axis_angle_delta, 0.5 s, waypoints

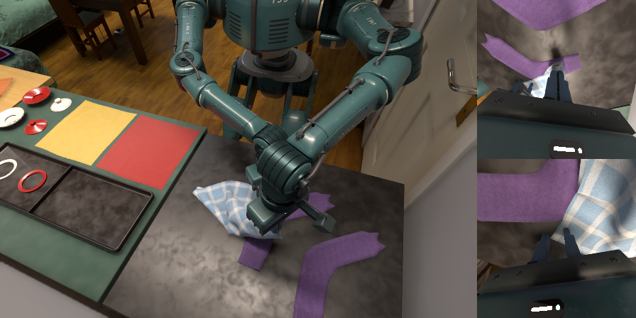R 468 150 773, 0 0 -100, 71 -71 0, 28. L 610 206 892, 0 0 -100, 84 -54 0, 2. Base. Camera 833 240 1414, -55 -26 -79, -36 93 -5

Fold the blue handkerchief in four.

right position: -0.1 0.0 -0.4; rotation: 0.82 -0.55 -0.12 0.1; gripper: 0.6
left position: 0.1 0.0 0.0; rotation: -0.29 0.95 0.14 0.1; gripper: 0.4
base: 0.0 0.0 0.0
